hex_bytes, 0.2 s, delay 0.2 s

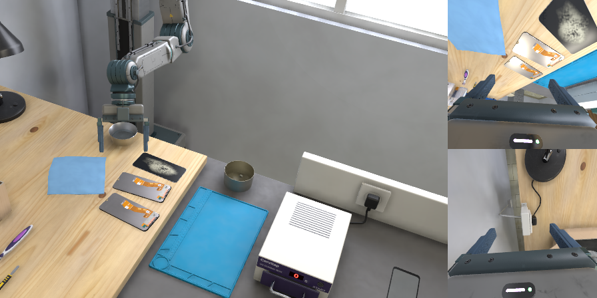R -831 776 1238, 0 100 0, 93 0 -37, 110. L -194 933 1067, 7 83 -56, 99 1 15, 110. Camera 1060, 6 65 76, 100 -9 0

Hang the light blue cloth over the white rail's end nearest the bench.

80080080080080080000083C6EB7E77FF82681B000
